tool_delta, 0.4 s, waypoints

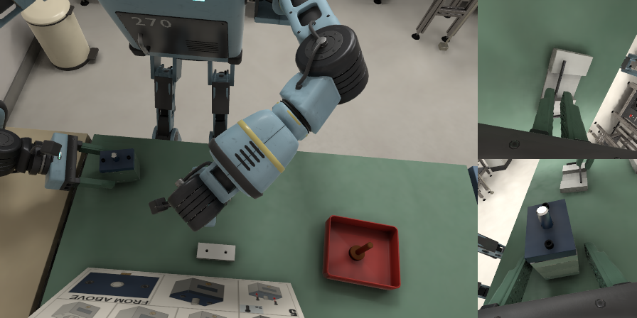R -261 704 335, 81 56 13, 17 0 -99, 70. L -29 702 281, 6 89 45, 2 -45 89, 10. Base. Camera 740, 5 89 46, 100 -5 0

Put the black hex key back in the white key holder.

R509499436 L499520433500500500499 B500500500
